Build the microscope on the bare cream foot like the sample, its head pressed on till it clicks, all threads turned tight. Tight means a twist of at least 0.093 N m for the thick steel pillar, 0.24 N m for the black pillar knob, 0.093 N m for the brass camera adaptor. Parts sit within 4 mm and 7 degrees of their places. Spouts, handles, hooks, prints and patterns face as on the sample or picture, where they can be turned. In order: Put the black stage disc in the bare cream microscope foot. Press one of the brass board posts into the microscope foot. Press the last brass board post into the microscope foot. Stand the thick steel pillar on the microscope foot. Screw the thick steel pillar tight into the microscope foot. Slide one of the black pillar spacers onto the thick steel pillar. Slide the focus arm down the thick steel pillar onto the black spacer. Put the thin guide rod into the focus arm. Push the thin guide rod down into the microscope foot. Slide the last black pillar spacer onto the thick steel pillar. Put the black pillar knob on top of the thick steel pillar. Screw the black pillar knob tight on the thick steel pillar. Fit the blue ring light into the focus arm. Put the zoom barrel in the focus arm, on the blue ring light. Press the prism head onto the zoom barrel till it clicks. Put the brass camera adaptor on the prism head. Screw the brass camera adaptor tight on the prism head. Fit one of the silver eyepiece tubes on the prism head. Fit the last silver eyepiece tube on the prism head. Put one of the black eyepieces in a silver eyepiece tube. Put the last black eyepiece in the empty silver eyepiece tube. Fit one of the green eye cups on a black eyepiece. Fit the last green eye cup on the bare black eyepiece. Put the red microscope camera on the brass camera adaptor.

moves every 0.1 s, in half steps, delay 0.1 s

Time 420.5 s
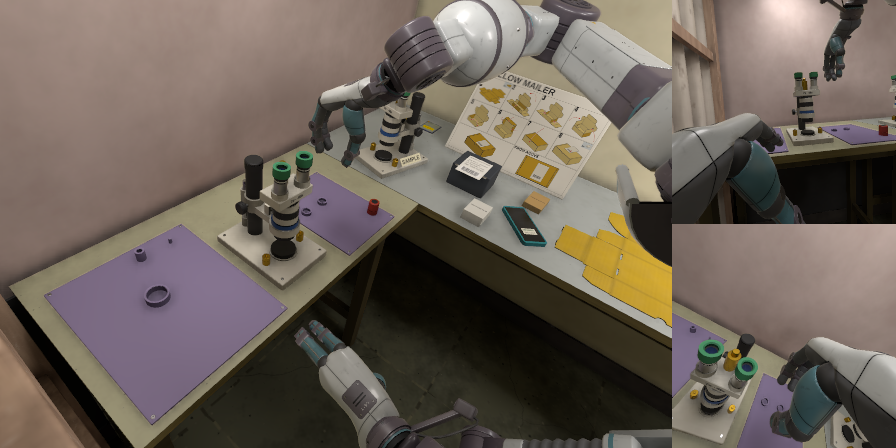C541 R517604426499600501428499570044t521526653i534590654m509590654e629542473 L521651338495573568578545457119t521514652i530370654m506370654e624658216

R562574561499492498500
R562574561499492498500
R561574559498492501500
R561572559498492501500
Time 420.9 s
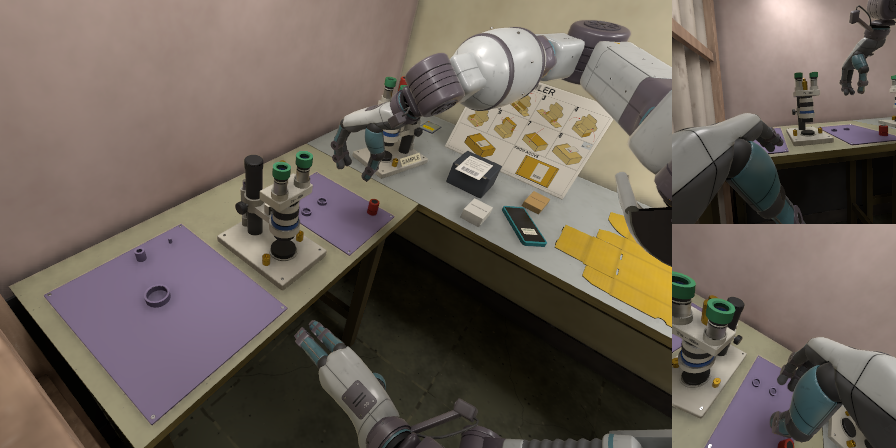C541 R528618437500600500425500566044t521526653i534590654m509590654e651550472 L521651339495573568578545457119t521514652i530370654m506370654e624658216

R561572559500494500500
R557568554500494500500
R549564549
R539556539500498500500
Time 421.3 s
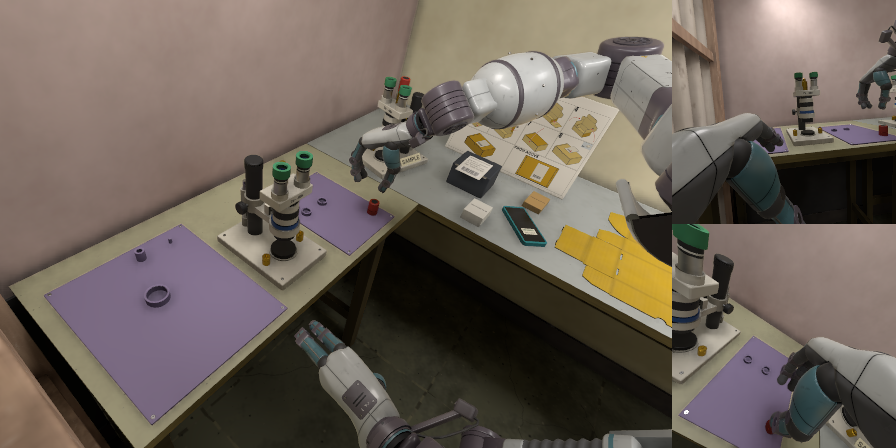C541 R541632447500600500422500563044t521526653i534590654m509590654e669553468 L521651339495573568578545457119t521514652i530370654m506370654e624658216

R529550528
R516538516
R507526508500500500500
R501514502
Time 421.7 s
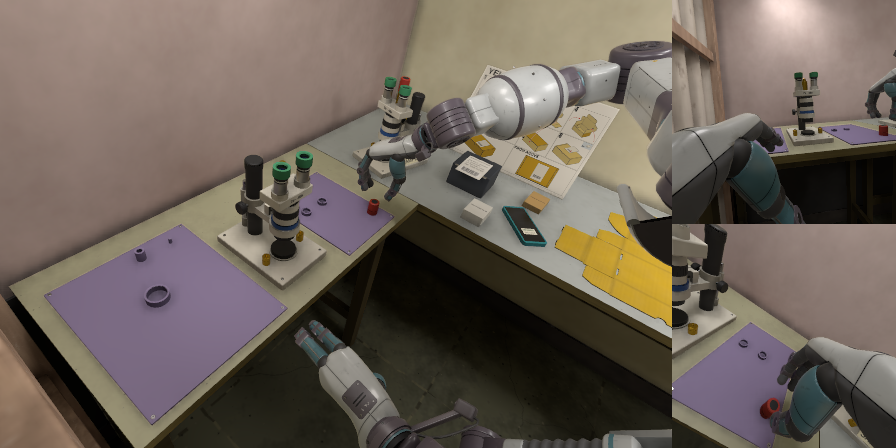C541 R545641451500600500422501562044t521526653i534590654m509590654e673553466 L521651339494573568578545457119t521514652i530370654m506370654e624658216

R500504500
hold
hold
R500512500
R498526501
